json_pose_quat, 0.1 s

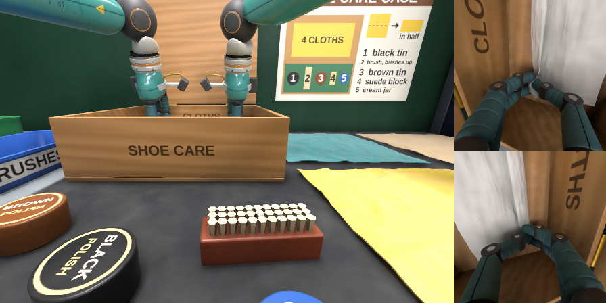R 667 -21 30, 32 1 -95, 95 0 32, 0, tips 0 -4 141, 12 -5 143, -12 5 144. L 658 171 32, 33 1 -94, -94 -1 -33, 0, tips 0 10 143, 12 0 146, -12 -2 142. Base. Head 0 17. Camera 181 0 120, 96 0 -29, 0 -100 0
{"right": {"position": [0.667, -0.021, 0.030], "rotation": [0.112, 0.697, 0.698, 0.118], "gripper": 0.000, "thumb": [0.000, -0.004, 0.141], "index": [0.012, -0.005, 0.143], "middle": [-0.012, 0.005, 0.144]}, "left": {"position": [0.658, 0.171, 0.032], "rotation": [0.122, -0.701, 0.692, -0.117], "gripper": 0.000, "thumb": [0.000, 0.010, 0.143], "index": [0.012, 0.000, 0.146], "middle": [-0.012, -0.002, 0.142]}, "base": [0.000, 0.000, 0.000], "head": [0.000, 0.299]}

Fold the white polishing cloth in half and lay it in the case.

{"right": {"position": [0.669, -0.024, 0.025], "rotation": [0.114, 0.697, 0.698, 0.116], "thumb": [0.000, 0.016, 0.128], "index": [0.012, -0.023, 0.132], "middle": [-0.012, -0.013, 0.134]}, "left": {"position": [0.659, 0.171, 0.030], "thumb": [0.000, -0.013, 0.129], "index": [0.012, 0.024, 0.131], "middle": [-0.012, 0.010, 0.135]}, "head": [0.002, 0.297]}
